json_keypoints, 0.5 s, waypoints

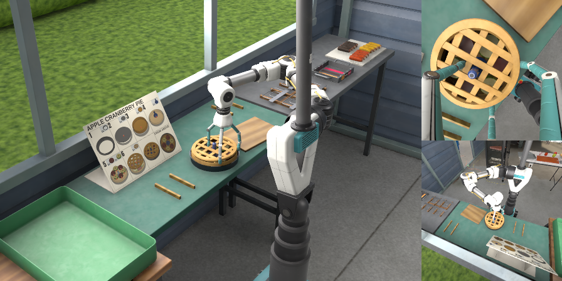R 449 -112 52, 1 0 -100, -100 -1 -1, 138, tips 0 -75 200, 64 38 200, -65 39 201. Base. Camera -766 1474 1355, 53 -66 -53, -78 -63 0
{"arm": {"points": [448.0, -111.9, 172.4, 528.0, -111.3, 53.1, 370.2, -112.9, 51.6], "thumb": [0.0, -75.2, 200.4], "index": [64.4, 38.0, 200.3], "middle": [-65.3, 38.5, 200.6]}, "base": [0.0, 0.0, 0.000]}

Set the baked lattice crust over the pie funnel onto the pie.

{"arm": {"points": [447.5, -111.9, 165.7, 530.7, -111.3, 46.7, 367.3, -113.0, 44.7], "thumb": [0.0, -78.6, 200.5], "index": [67.1, 39.4, 200.2], "middle": [-68.7, 40.0, 200.5]}}
